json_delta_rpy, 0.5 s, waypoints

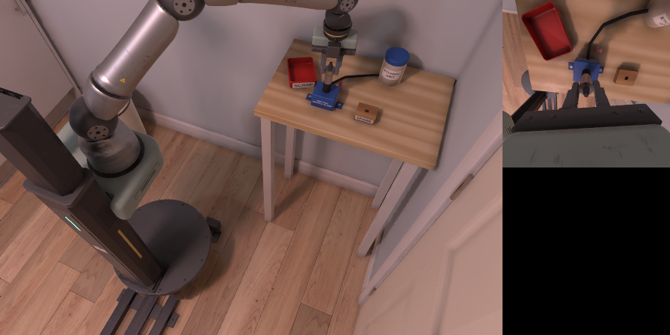R 446 -494 134, 0 0 -100, 21 -98 0, 27. Base. Camera -360 -642 890, 48 25 -84, 40 -92 -5

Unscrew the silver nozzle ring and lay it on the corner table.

{"arm": {"position": {"x": 0.0, "y": 1.0, "z": 1.0}, "rotation": {"roll": 0.0, "pitch": 0.1, "yaw": 63.0}, "grip": 0.00}}
